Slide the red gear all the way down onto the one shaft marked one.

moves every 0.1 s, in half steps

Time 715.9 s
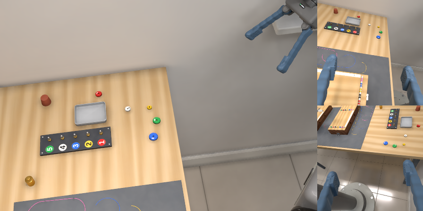C557 R556725437434564461454507589124e668731462 L473737325495556583599495510124e522757231

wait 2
R497500503498502501500
R491502507496504501500
R485504513492506500500e490514501
R476506517488508501500e484520501
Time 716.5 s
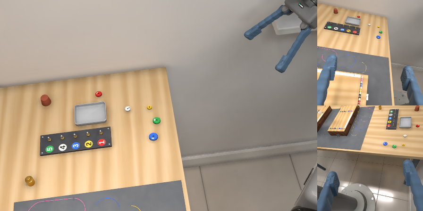C557 R555725437433563461455509589124e668731462 L473737325495556583599495510124e522757231

R467508522484510502500e477528500
R460512526482514503500e473532499
R452516528478516502500e467538501
R442522531475516501500e461542501
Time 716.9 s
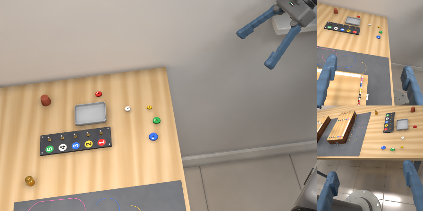C557 R550727441431559459460516590124e664736463 L473737325495556583599495510124e522757231

R434526531473516499500e451544502
R423532528470518498500e442546502
R413538525470518498500e436548502
R403546517470516496500e426548502
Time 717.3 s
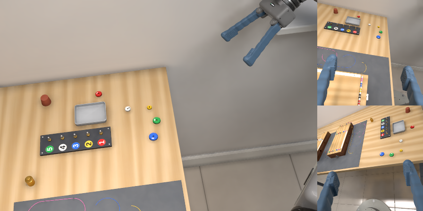C557 R539731446427553457469531590124e655743463 L473737325495556583599495510124e522757231

R394552509469514494500e418546505
R385558497470514490500e408540505
R377564485471512487500e400536506
R371568472475510486500e391528506
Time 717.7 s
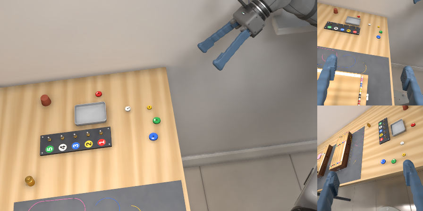C557 R519741446426548453478549584124e640750465 L473737325495556583599495510124e522757231

R366572459479508483500e385520506
R364574445484506482500e379510507
R365576434490504480500e375500506
R369578427496502478500e374490504
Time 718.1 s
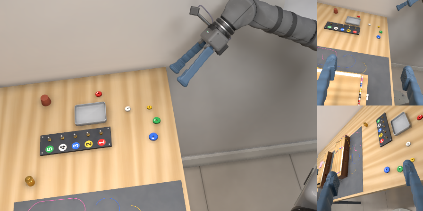C557 R500752440429549450485559579124e620753466 L473737325495556583599495510124e522757231

R374580423502502479500e374480503
R382580421509500479500e374470503
R391580425515500479500e377460500
R402578434521502479500e381450498
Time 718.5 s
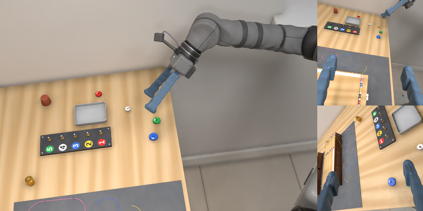C557 R477766426437559450493560580124e599748466 L473737325495556583599495510124e522757231

R412576448526502482500e387444497
R421572462531502483500e394438493
R428568479535502486500e400434491
R434560496538504489500e407430489
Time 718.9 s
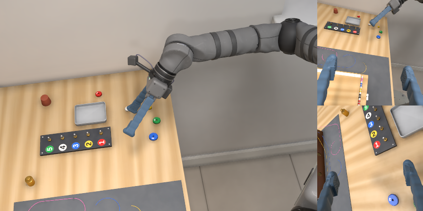C557 R463779418443573461499547588124e581739465 L473737325495556583599495510124e522757231

R441552513540504493500e418428488
R447542525538506495500e428430487
R450532537539504497500e436432487
R456522544537504498500e444436485
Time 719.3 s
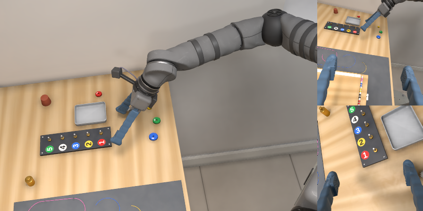C557 R454786421446581479502527596124e568728463 L473737325495556583599495510124e522757231

R460512549535504500500e451440487
R466506549532504501500e459446487
R469500546528504503500e468452488
R476496540521504502500e474460491
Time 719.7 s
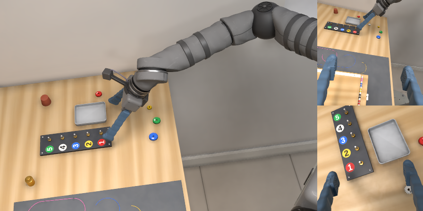C557 R448788429445583495504509600124e561719461 L473737325495556583599495510124e522757231

R481494535517502501500e479470491
R486496525513502501500e486478494
hold
hold
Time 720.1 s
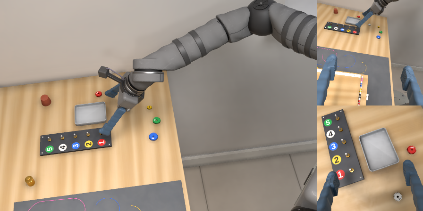C557 R445788433444583503505500600124e558714460 L473737325495556583599495510124e522757231

R498498501
hold
hold
R495500512500498500460
R488500524500496500460
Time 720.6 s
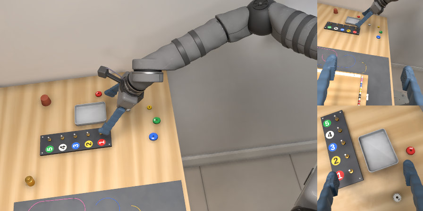C557 R445787434444583503505500600124e558714459 L473737325495556583599495509124e522757231

R482500540500494500460
R477500550501494502500
R474500555501492502500
R475500557501492502460
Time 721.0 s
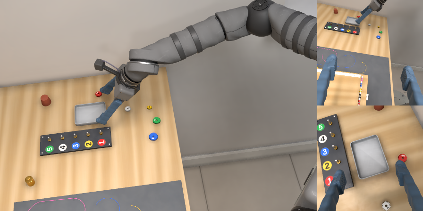C557 R441787441444583501502500600085e557715459 L473737325495556583599495510124e522757231

R473500558500492500460
R475500557500492500461
R473502558500492500500
R474504555501492502500
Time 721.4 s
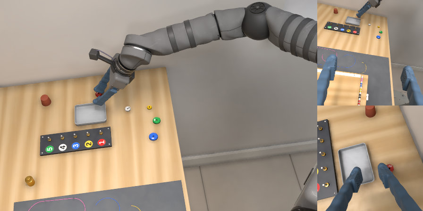C557 R437787449444583499498500600031e555716456 L473737325495556583599495510124e522757231

R475512551501492502500
R480518547501494502500
R483522536500494500500
R489524526
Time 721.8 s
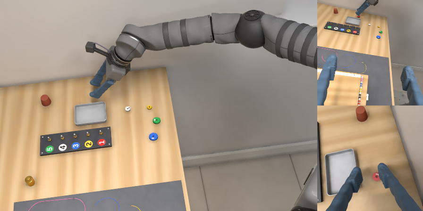C557 R433790458444583496493500600031e551718451 L473737325495556583599495510124e522757231

R494518514
hold
hold
hold
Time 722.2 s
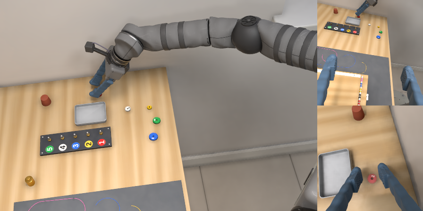C557 R432792460444583495492500600031e549720448 L473737325495556583599495509124e522757231

hold
R498504501
R500508500
R500514500
R500516500
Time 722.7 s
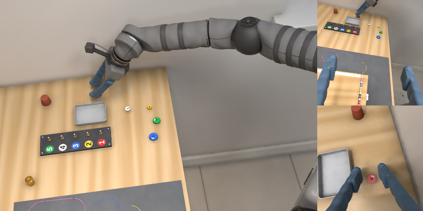C557 R432793460444583495492500600031e549720448 L473737325495556583599495510124e522757231

R500518500
R500518500
R500518500
R500514500
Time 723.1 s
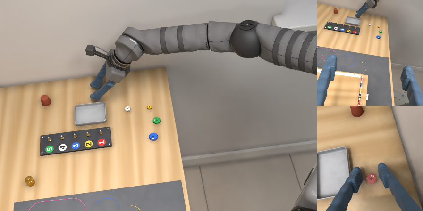C557 R432796460444583495492500600031e548722446 L473737325495556583599495510124e522757231

R498512501
R499510502
R500508500
hold
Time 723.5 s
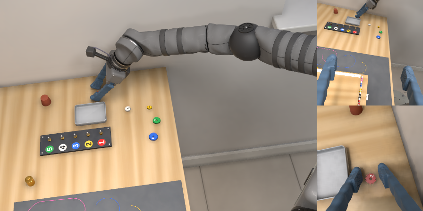C557 R432798460444583495492500600031e548723445 L473737325495556583599495509124e522757231

hold
hold
R499504498500500500490
R499504498500500500490
R499504498500500500490
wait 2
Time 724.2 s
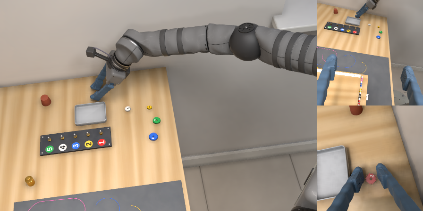C557 R432798460444583495492500600021e548723445 L473737325495556583599495510124e522757231

R500504500500500500493
hold
hold
R500502500500500500504
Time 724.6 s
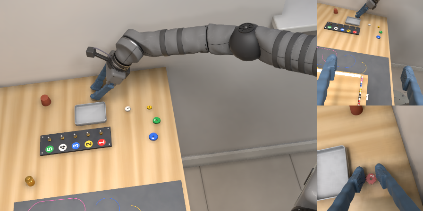C557 R432798460444583495492500600021e548723445 L473737325495556583599495510124e522757231

hold
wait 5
R500486500500506500500
R502470499500512500500
R504454499500524500500
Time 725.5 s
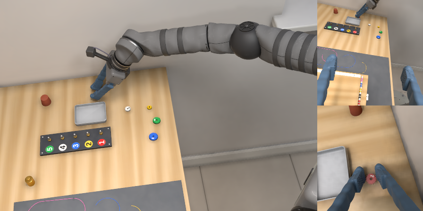C557 R432796460444583497494500600020e549722447 L473737325495556583599495509124e522757231

R509452493500534500500
R516464483500542500500
R524476474500546500500
R531488468500548500500
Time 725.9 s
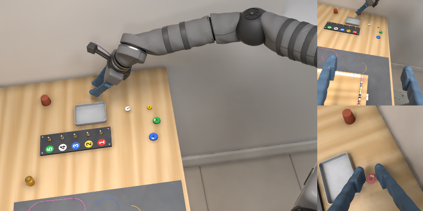C557 R434790458444583509516500599020e552716453 L473737325495556583599495509124e522758231

R533496464500548500500
R533500464500548500500
R533502462498548499500
R533502462498548501500
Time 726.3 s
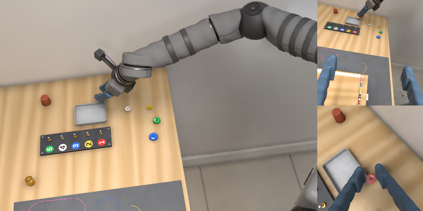C557 R440789452449583523541500591020e552713454 L473737325495556583599495509124e522757231

R535500461500548500500
R535502461500548500500
R535502461500548500500e468476468
R535504461499548498500e462468461
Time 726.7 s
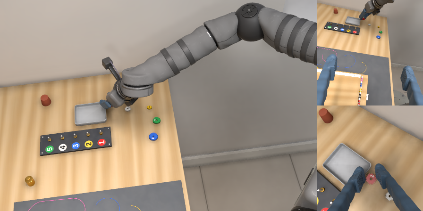C557 R446790446456583536564501577020e549711451 L473737325495556583599495509124e522757231

R535502461499546498500e458460454
R537502461499546498500e459464449
R537502462501548498500e462474448
R537502461501548498500e465486450
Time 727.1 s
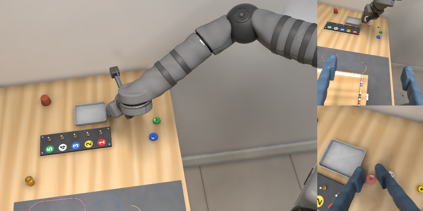C557 R451790439467583546582501557020e543705444 L473737325495556583599495510124e522757231

R537502461499548498500e469496449
R537504461500548500500
R537508461500546500500
R533516464500544500500
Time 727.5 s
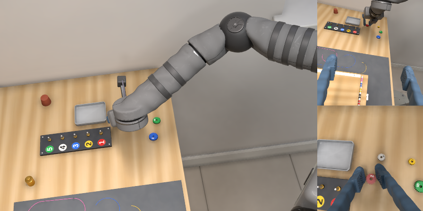C557 R457791433481583553594501533020e538704436 L473737325495556583599495509124e522757231

R527524471499542498500
R521532478499534498500
R513534486500524500500
R508530491
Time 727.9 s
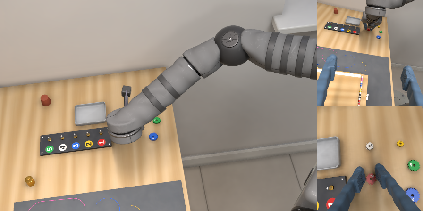C557 R461795429492583555599500513020e535708428 L473737325495556583599495510124e522757231

R503522497
R501512498
hold
R500502500
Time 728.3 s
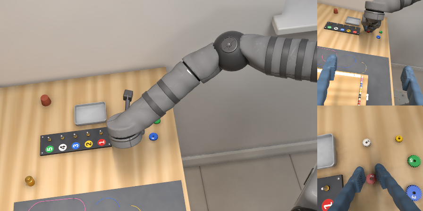C557 R462798428493583555599501511020e534710427 L473737325495556583599495509124e522757231

hold
hold
R500502500500500500512
hold
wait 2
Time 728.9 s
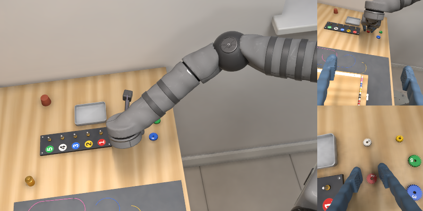C557 R461798428493583556599501511032e534710427 L473737325495556583599495510124e522757231

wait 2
R502500501500498500500
R502492499499492498500
R499484498498484499500
R496476499496472499500
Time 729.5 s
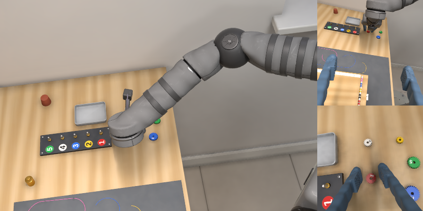C557 R462796428491583555599500516032e535709429 L473737325495556583599495509124e522757231

R496476499494462500500
R496482499493456498500
R496488499493452498500
R494494500493452498500
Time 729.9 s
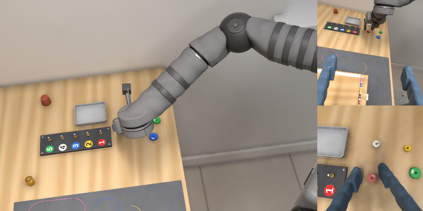C557 R461794428480585549593500537032e539705437 L473737325495556583599495509124e522758231

R496498499493450498500
R497500497495450495500
R497500497495450495500
R497500497495450495500
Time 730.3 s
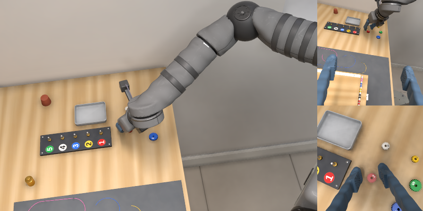C557 R460793428469587538577500564032e544704446 L473737325495556583599495509124e522758231

R497500497495452495500
R497500497494452493500
R496500495494450493500
R497502497494450493500
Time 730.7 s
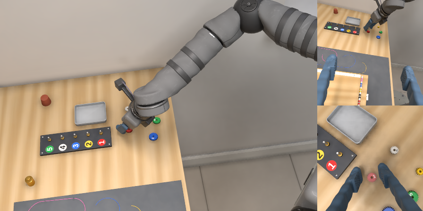C557 R460793427463589525556500583032e548703452 L473737325495556583599495509124e522758231

R497502497496450493500
R497502497496450493500
R496500495496450495500
R499500496496452495500
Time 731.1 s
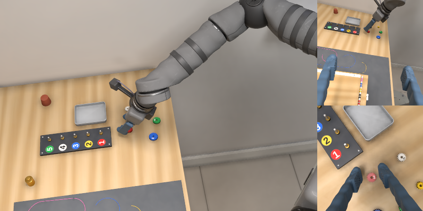C557 R459793426461591513530500595032e552704456 L473737325495556583599495509124e522758231

R499500496498452492500
R499500496498452492500
R499500496498450492500
R501500496498450492500
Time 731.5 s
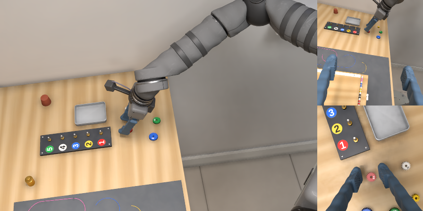C557 R459793426463593503507500600032e554704458 L473737325495556583599495510124e522757231

R500502494500450494500
R500502494500450494500
R500502494502450493500
R501500496502450493500
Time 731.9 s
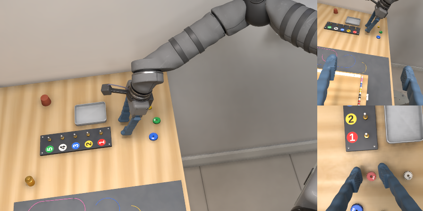C557 R459794425468594492475500597032e554704458 L473737325495556583599495510124e522757231

R503500495502450493500
R503500495502450493500
R503500495502452493500
R503500495504454493500
